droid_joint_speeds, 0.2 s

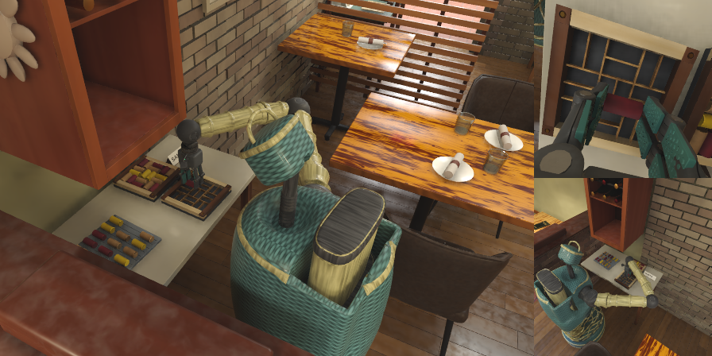R joints 100 56 91 125 -80 -94 -26, 589 -198 87, 0 1 -100, 100 9 0, 48. Torso joints 407. Base. Camera -338 755 1202, 40 -66 -64, -83 -55 5

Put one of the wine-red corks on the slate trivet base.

[0.02, 0.41, -0.03, 0.06, -0.02, -0.05, -0.34, 0.65, -0.006, 0.000, 0.000, 0.00]
